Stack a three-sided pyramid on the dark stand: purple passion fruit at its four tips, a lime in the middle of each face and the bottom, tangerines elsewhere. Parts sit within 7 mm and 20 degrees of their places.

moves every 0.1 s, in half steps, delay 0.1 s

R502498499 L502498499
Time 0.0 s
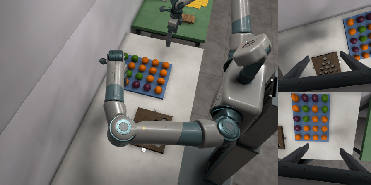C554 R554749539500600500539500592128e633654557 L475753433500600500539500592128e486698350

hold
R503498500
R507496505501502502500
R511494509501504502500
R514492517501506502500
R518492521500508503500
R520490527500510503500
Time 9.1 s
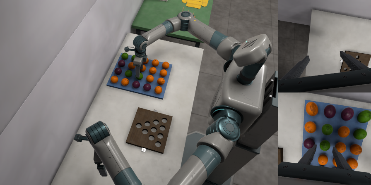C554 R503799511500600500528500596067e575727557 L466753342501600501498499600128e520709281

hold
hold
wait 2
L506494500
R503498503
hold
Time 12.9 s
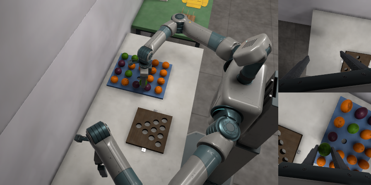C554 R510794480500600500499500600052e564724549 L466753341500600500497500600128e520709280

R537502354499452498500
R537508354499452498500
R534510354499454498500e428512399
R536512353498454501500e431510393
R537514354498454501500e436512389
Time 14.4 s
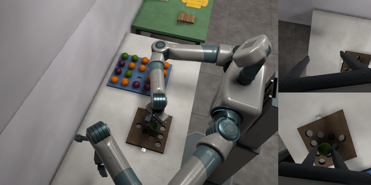C554 R526803411499600501431499573052e534731495 L466753342500600500497500600128e520709281

hold
R503520500499498498500
R501540502
R501548502
R501538502
R501522502
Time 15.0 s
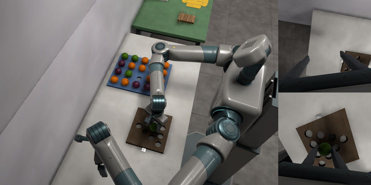C554 R526808410500600500431500572052e534735495 L466753342500600500497500600128e520709281

hold
hold
hold
hold
R503498500500500500515
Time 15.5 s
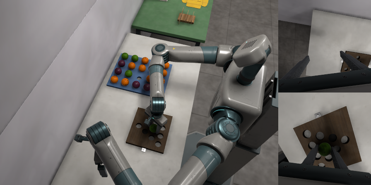C554 R526811410500600500431500572052e535737495 L466753342500600500497500600128e520709281

hold
hold
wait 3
R504472507
R504444517
R507420546
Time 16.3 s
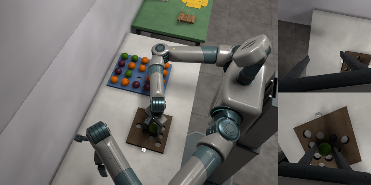C554 R526811410500600500431500572067e534736495 L466753342500600500497500600128e520709281

R512418576
R518432605
R519450622
R520468632
R521480637
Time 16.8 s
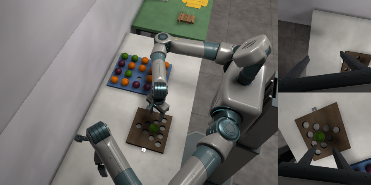C554 R528796425500600500431500572067e538728510 L466753342500600500497500600128e520709281

R522490638e568482625
R522496638e577490623
R522502638e585490620
R522506638
R522512638
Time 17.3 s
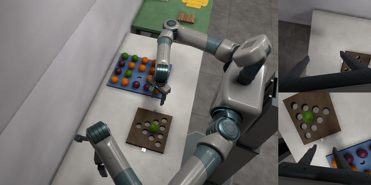C554 R532794453500600499431500572067e552725536 L466753342500600500497500600128e520709280

R521516634
R520524617
R517526595
R512522561501500502500
hold
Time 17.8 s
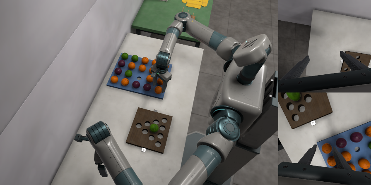C554 R535798478500600499431501572067e572726555 L466753342500600500497500600128e520709280

hold
hold
hold
hold
R503532500500502500500
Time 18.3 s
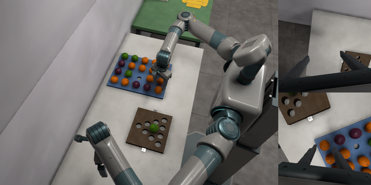C554 R536800482500600500431500572067e575727558 L466753341500600500497500600128e520709280

R503562500500502500497
R503574500
R501560502500500500497
R501534502
R503516500
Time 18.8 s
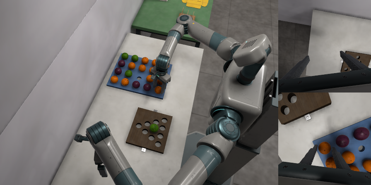C554 R536809482500600500431500573061e575733557 L466753342500600500497500600128e520709280

hold
R503500500501500502497
R501500502500500500496
R501498502500500500497
R501498502
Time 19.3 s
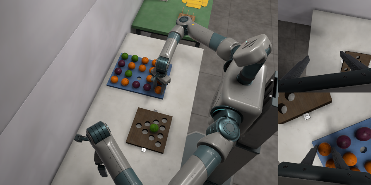C554 R536812482500600500431500573057e575735557 L466753342500600500497500600128e520709280

R503498500500500500497
hold
hold
hold
R500474487
R497450469
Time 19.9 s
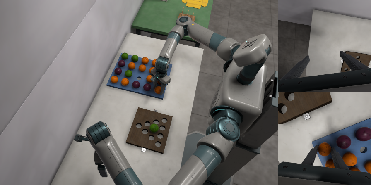C554 R536812482500600500431500573053e575735556 L466753342500600500497500600128e520709280

R490432435e441458461
R487432404e418464436
R482440379e401470413
R482450369e398482397
R481458365e401482388
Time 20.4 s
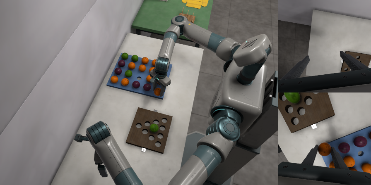C554 R534801469500600500431500573053e563729548 L466753342500600500497500600128e520709280

R482464361498500501500
R482470361
R481474359
R481478359
R480482358
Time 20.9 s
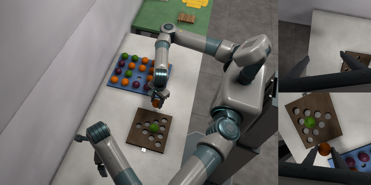C554 R529794441500600501431500573053e544726524 L466753342500600500497500600128e520709280

R480488358
R481498359
R481514362
R483532371
R486552399
